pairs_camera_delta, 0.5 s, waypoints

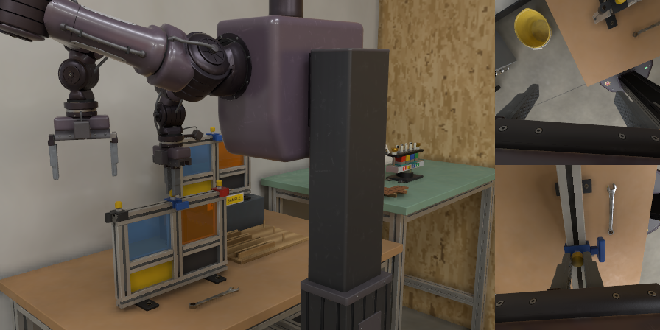R -203 68 1453, 1 98 18, 71 12 -70, 16. L -351 15 1155, 1 98 18, 97 -5 25, 110. Base. Camera 1344, -1 -98 -19

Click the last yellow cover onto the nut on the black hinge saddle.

R: position x=+0 y=-4 z=-1 rotation rx=+0.0 ry=+0.0 rz=+0.1 grip=+24 | L: position x=+0 y=+0 z=-1 | base forward=+0 left=+0 turn_left=+0.0
